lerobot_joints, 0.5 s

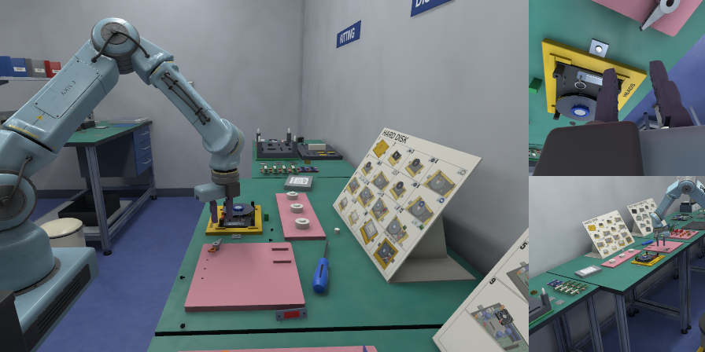R joints 33 42 -49 115 32 52 23, 234 -425 896, 0 -1 -100, -56 83 -1, 31. Torso joints 502. Base. Camera -508 -496 1219, 96 -3 -29, -3 -100 0
{"j1.pos": 32.8, "j2.pos": 41.7, "j3.pos": -48.5, "j4.pos": 114.6, "j5.pos": 31.9, "j6.pos": 51.6, "j7.pos": 23.3, "grip.pos": 43, "t1.pos": 502.5, "forward.pos": 0.0, "left.pos": 0.0, "turn_left.pos": 0.0}

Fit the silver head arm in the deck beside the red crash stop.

{"j1.pos": 31.8, "j2.pos": 45.9, "j3.pos": -57.3, "j4.pos": 119.3, "j5.pos": 40.7, "j6.pos": 55.1, "j7.pos": 44.8, "grip.pos": 43, "t1.pos": 502.5, "forward.pos": 0.0, "left.pos": 0.0, "turn_left.pos": 0.0}
